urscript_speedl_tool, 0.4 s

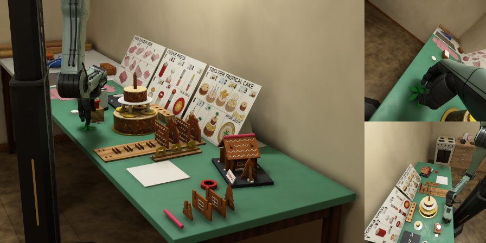R -427 807 2443, 0 100 0, -41 0 91, 26, tips 19 34 148, 30 80 150, 8 80 150, -13 49 79. Base. Camera 855, 0 32 95, 100 0 0

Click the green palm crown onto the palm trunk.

speedl(in_tool([-0.001, 0.000, 0.035, 0.00, -0.02, 0.00]), a=5)
rq_move(219)
set_thumb([0.000, 0.012, 0.001])
set_index([0.000, -0.014, 0.000])
set_middle([0.000, -0.014, 0.000])
set_ring([0.000, 0.000, 0.000])
set_base([0.000, 0.000, 0.000])
